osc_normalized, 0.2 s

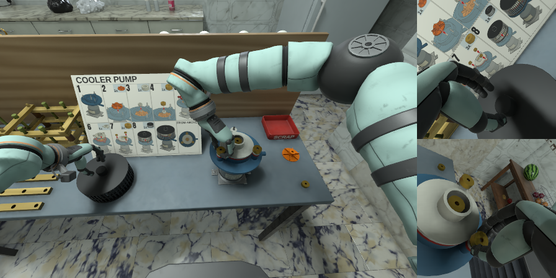R 430 -47 178, 0 0 -100, -71 -71 0, 15, tips 13 26 103, 19 55 105, 5 52 104. L 439 331 102, 0 0 -100, -99 17 0, 36, tips 13 -15 104, 20 -63 105, 5 -63 105. Base. Head -2 41. Camera 150 0 551, 65 -3 -76, -4 -100 1

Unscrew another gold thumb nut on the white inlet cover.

[0.002, -0.001, 0.001, -0.002, -0.008, 0.659, 1.00, -0.011, -0.043, 0.037, 0.006, 0.026, 0.013, -0.001, 0.028, 0.012, 0.000, 0.000, 0.000, 0.000, 0.000, 0.000, 0.11, 0.000, 0.000, 0.000, 0.000, 0.000, 0.000, 0.000, 0.000, 0.000, 0.000, 0.000, 0.000, 0.000, 0.000]
